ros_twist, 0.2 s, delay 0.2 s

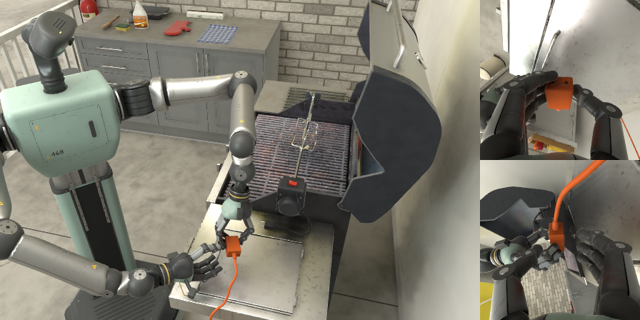R 560 254 109, -1 99 -17, -8 -17 -98, 55, tips 0 -37 145, 23 36 146, 0 36 146, -23 36 146. L 534 327 114, 17 -27 -95, 40 90 -18, 36, tips 0 27 144, 23 -12 143, 0 -27 147, -23 -26 147. Camera 1251 -64 1056, -68 40 -61, 51 86 -1

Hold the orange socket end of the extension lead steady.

right_twist: {linear: {x: 0.010, y: 0.077, z: -0.007}, angular: {x: 0.09, y: 0.02, z: 0.08}}
right_gripper: {position: 0.056}
right_thumb: {thumb_x: 0.000, thumb_y: 0.000, thumb_z: 0.000}
right_index: {index_x: 0.000, index_y: 0.000, index_z: 0.000}
right_middle: {middle_x: 0.000, middle_y: 0.000, middle_z: 0.000}
right_ring: {ring_x: 0.000, ring_y: 0.000, ring_z: 0.000}
left_twist: {linear: {x: 0.000, y: 0.000, z: 0.000}, angular: {x: 0.00, y: 0.00, z: 0.00}}
left_gripper: {position: 0.021}
left_thumb: {thumb_x: 0.000, thumb_y: 0.000, thumb_z: 0.000}
left_index: {index_x: 0.000, index_y: 0.000, index_z: 0.000}
left_middle: {middle_x: 0.000, middle_y: 0.000, middle_z: 0.000}
left_ring: {ring_x: 0.000, ring_y: 0.000, ring_z: 0.000}
